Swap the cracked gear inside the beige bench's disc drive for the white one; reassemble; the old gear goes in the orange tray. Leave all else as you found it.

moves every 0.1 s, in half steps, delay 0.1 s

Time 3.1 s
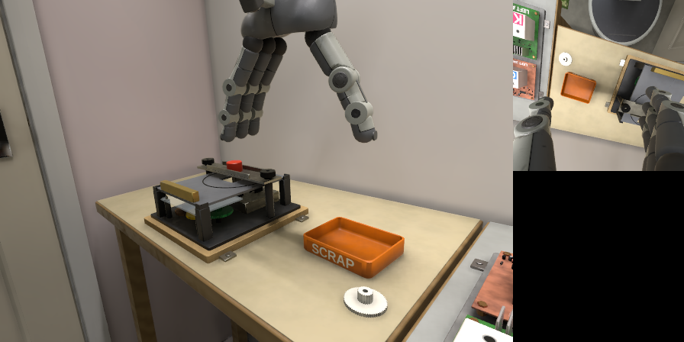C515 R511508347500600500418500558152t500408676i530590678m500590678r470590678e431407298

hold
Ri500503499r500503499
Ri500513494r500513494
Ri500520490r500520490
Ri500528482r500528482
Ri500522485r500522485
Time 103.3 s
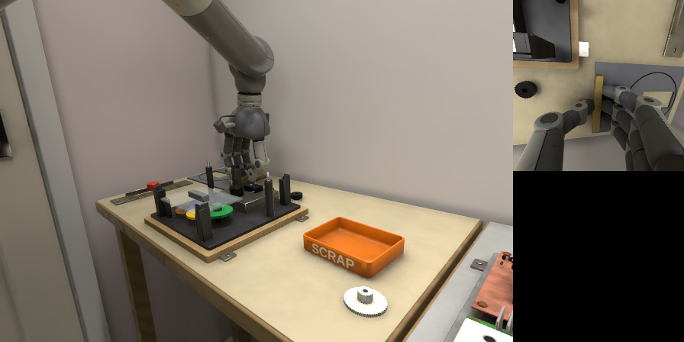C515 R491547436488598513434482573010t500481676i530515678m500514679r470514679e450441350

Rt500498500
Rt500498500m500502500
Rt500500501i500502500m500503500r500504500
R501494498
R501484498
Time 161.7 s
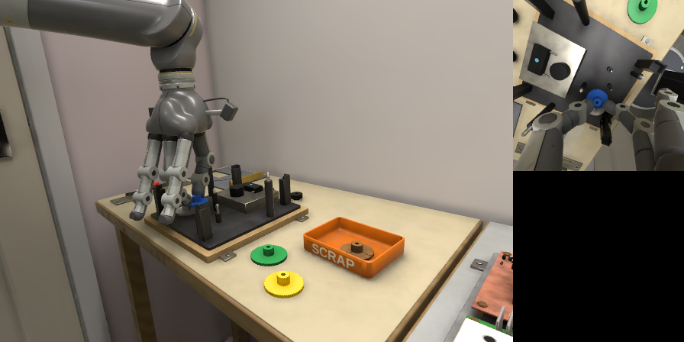C515 R467538376500600499459500409014t500480676i530606671m500518678r470602674e371453362

R500514500
R500508500
R500502500
hold
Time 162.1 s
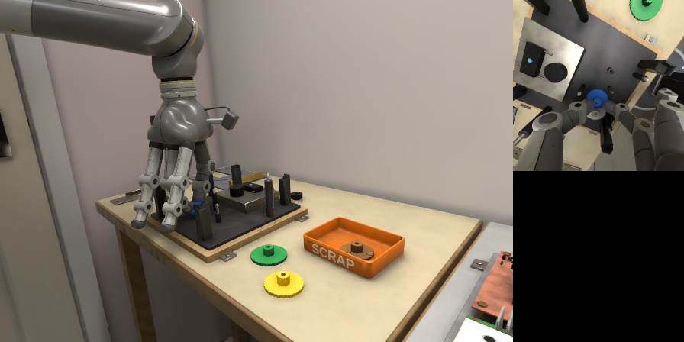C515 R467541376500600500459500409014t500480676i530606671m500518678r470602674e371454362

hold
Rt500511496i500504497m500481492r500503498
Rt500505498i500510493m500490496r500514491
Rt500498500i500517487m500500499r500521485
Rt500496500m500504499r500519486
Rt500495500i500509492m500505500r500511492
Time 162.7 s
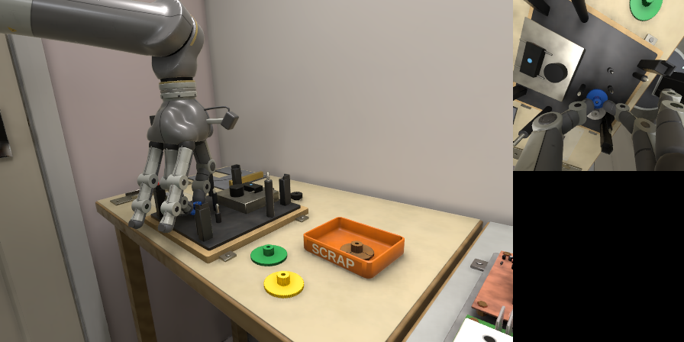C515 R467541376500600500459500409015t500479676i530617664m500518678r470614666e371454362

Ri500505495r500505496
Rt500498500m500502500r500505496
hold
R500494500
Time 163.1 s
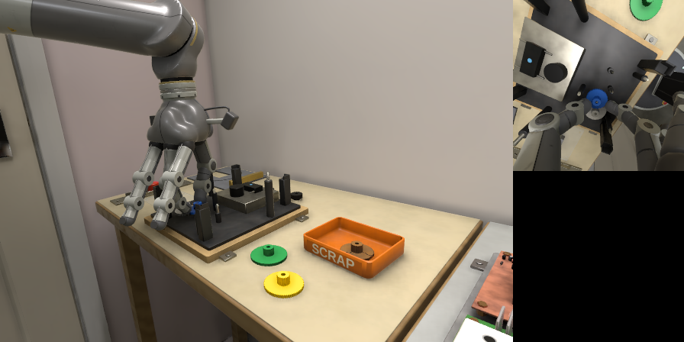C515 R467541376500600500459500409024t500475676i530624658m500522678r470623658e371454362

R500482500r500502498
R503464497
R505450491502502501500
R515446478502504501500
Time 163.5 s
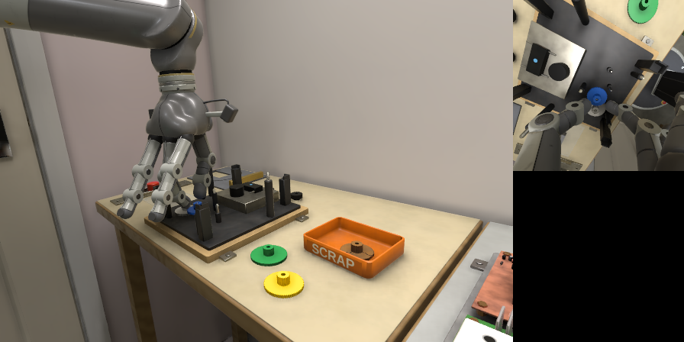C515 R468535376500600500459500409024t500475676i530624657m500522678r470623659e371450360

R529454457500508500500
R544468439500512500500
R553482426499514502500
R558494419497516501500
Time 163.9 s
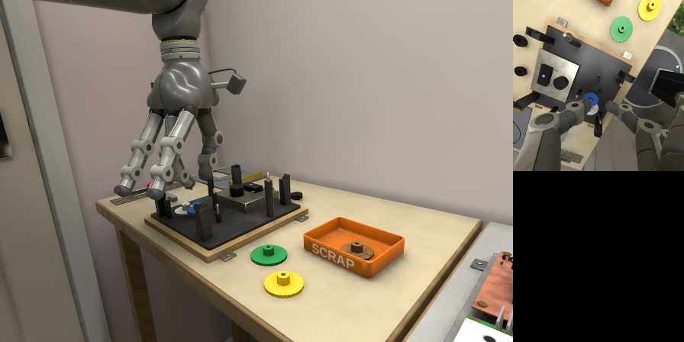C515 R475526365500600501453501412024t500475676i530624657m500522678r470623659e379444358

R560502418498518499500
R558510417501516498500
R557514416500516500500
R558518419498516499500
